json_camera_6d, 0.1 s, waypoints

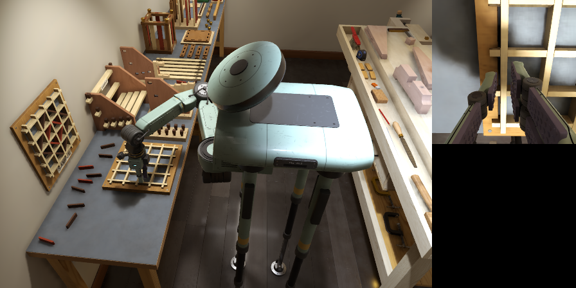R -328 146 1419, -1 73 68, 10 -68 73, 17. Base. Camera 1133, -1 -74 -68
{"arm": {"position": [-0.328, 0.146, 1.419], "rotation": [-0.995, -0.079, 0.068, 0.104, -0.676, 0.729], "gripper": 0.017}, "base": [0.000, 0.000, 0.000]}

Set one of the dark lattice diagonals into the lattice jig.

{"arm": {"position": [-0.438, 0.128, 1.435], "rotation": [-0.999, -0.028, 0.017, 0.032, -0.728, 0.685], "gripper": 0.017}, "base": [0.001, -0.001, 0.000]}
